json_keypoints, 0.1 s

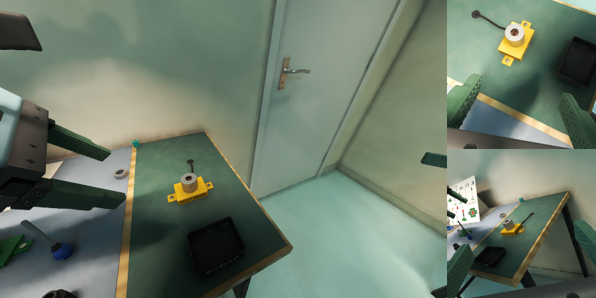R 401 -335 187, 57 82 -7, 80 -57 -19, 110. L 428 155 187, 44 -35 -82, -80 -57 -19, 85. Base. Camera 267 -4 331, 83 -4 -56, -5 -100 0
{"right": {"points": [332.4, -433.5, 195.2, 348.7, -298.1, 199.1, 452.6, -372.3, 174.6]}, "left": {"points": [374.4, 196.7, 285.9, 385.6, 124.5, 177.2, 469.5, 184.5, 196.6]}, "base": [0.0, 0.0, 0.000]}

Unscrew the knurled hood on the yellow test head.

{"right": {"points": [332.6, -433.7, 195.1, 348.8, -298.3, 199.1, 452.8, -372.4, 174.5]}, "left": {"points": [419.9, 163.5, 270.5, 425.0, 124.2, 147.7, 511.4, 144.4, 181.5]}, "base": [-0.1, -0.1, 0.000]}
